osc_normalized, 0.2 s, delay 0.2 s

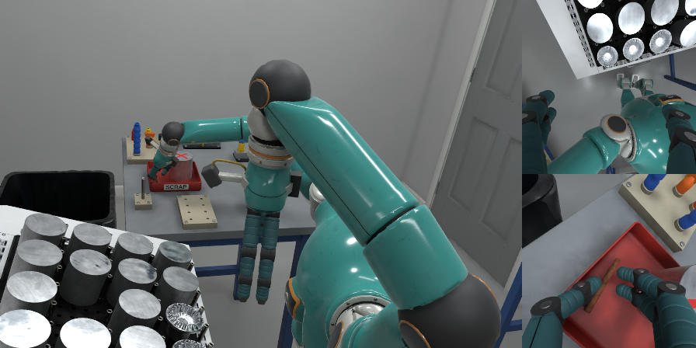R 606 -625 899, 29 -47 -83, -43 -84 33, 18, tips 0 -18 146, 12 18 146, -12 16 146. L 262 264 1244, 0 0 -100, 0 -100 0, 126, tips 0 75 145, 12 -74 147, -12 -74 147. Base. Camera 276 811 1630, -1 -90 -43, -99 -5 12

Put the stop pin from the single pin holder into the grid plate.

[0.002, 0.001, 0.167, 0.000, 0.000, 0.000, 0.69, 0.000, 0.000, 0.000, 0.000, 0.000, 0.000, 0.000, 0.000, 0.000, 0.000, 0.000, 0.000, 0.000, 0.000, 0.000, -1.00, 0.000, 0.000, 0.000, 0.000, 0.000, 0.000, 0.000, 0.000, 0.000, 0.000, 0.000, 0.000]
